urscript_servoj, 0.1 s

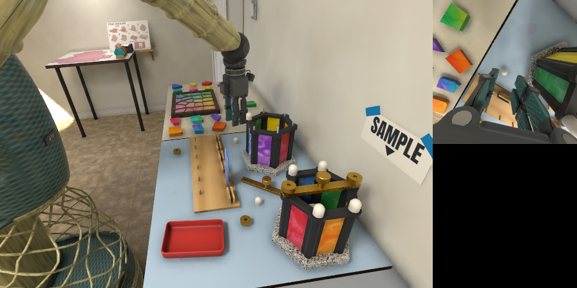R joints 130 4 40 88 -38 -59 31, 783 64 106, 0 0 -100, 31 -95 0, 36. Torso joints 500. Camera 650 -689 480, 7 84 -53, 99 -11 -5
servoj([2.2764, 0.0747, 0.6985, 1.5281, -0.6704, -1.0212, 0.5341])
rq_move(174)
set_torso([0.500])

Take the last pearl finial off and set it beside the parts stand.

servoj([2.3019, 0.1250, 0.7517, 1.5088, -0.6911, -1.1092, 0.3638])
